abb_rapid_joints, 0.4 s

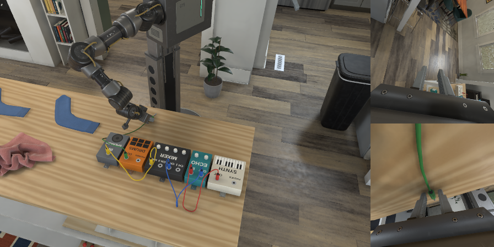R joints 53 86 -91 105 -48 28 7, 275 -441 16, -9 63 -77, -99 -15 -1, 28. L joints 16 117 -12 126 -32 3 -12, 485 468 388, 75 -19 -64, 30 -76 58, 28. Torso joints 784. Base. Camera 1155 -1055 1058, -50 49 -71, 70 71 0
T_ROB_R: MoveAbsJ [52.5,86.4,-91.3,105.3,-48.0,28.0,6.7], vmax, fine, tool0;
T_ROB_R: g_MoveTo 28.4;
T_ROB_L: MoveAbsJ [16.3,117.3,-11.8,126.4,-31.6,2.7,-11.5], vmax, fine, tool0;
T_ROB_L: g_MoveTo 28.4;
Set_torso [783.9];
Set_base [0.0,0.0,0.0];

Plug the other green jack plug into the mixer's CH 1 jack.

T_ROB_R: g_MoveTo 0.4;
